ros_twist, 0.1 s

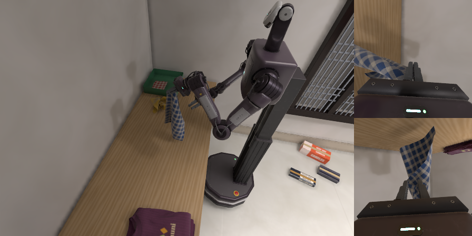R 435 -50 243, 70 68 -21, -70 71 0, 26. L 567 118 477, 82 0 -57, 57 -1 82, 2. Base. Camera 357 987 1145, 12 -70 -70, -98 -20 2

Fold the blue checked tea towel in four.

right_twist: {linear: {x: 0.006, y: 0.000, z: 0.002}, angular: {x: 0.00, y: 0.00, z: 0.00}}
right_gripper: {position: 0.026}
left_twist: {linear: {x: 0.000, y: 0.000, z: 0.000}, angular: {x: 0.00, y: 0.00, z: 0.00}}
left_gripper: {position: 0.000}
cmd_vel: {linear: {x: 0.000, y: 0.000}, angular: {z: 0.00}}
